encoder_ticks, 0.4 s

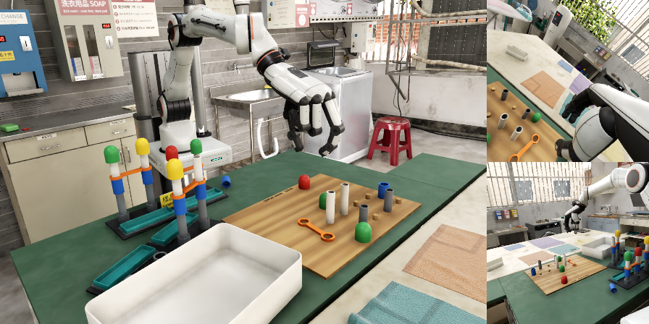R joints 1 32 67 7 51 -43, 829 58 1072, 7 3 -100, 94 32 7, 48, tips 21 31 176, 33 101 178, 9 101 178, -14 57 94, -30 55 85. Torso joints 478. Base. Camera 1417 -451 1317, -82 46 -34, 50 86 -6
2063,2411,2809,2122,2626,1556,48,21,31,176,33,101,178,9,101,178,-14,57,94,-30,55,85,478,0,0,2048

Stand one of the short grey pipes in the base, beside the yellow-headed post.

1970,2485,2757,2034,2565,1732,48,21,32,176,33,100,178,9,101,178,-14,57,94,-29,55,85,478,0,0,2048
